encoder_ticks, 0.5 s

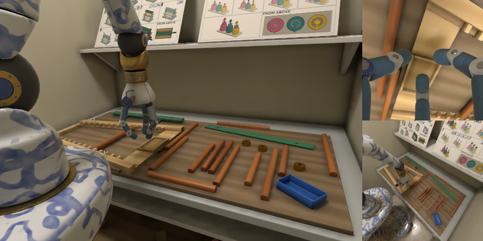R joints 21 18 21 133 -11 30 -70, 385 -9 899, 0 1 -100, 20 98 1, 31, tips 0 -24 146, 20 12 146, -20 12 147. Torso joints 539. Base. Camera -128 -398 1147, 84 43 -32, 44 -90 -5
2285,2249,2283,3564,1923,2395,1250,31,0,-24,146,20,12,146,-20,12,147,539,0,0,2048

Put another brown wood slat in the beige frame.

2594,2270,2310,3621,1842,2335,659,31,0,-23,146,20,12,146,-20,12,147,539,0,0,2048
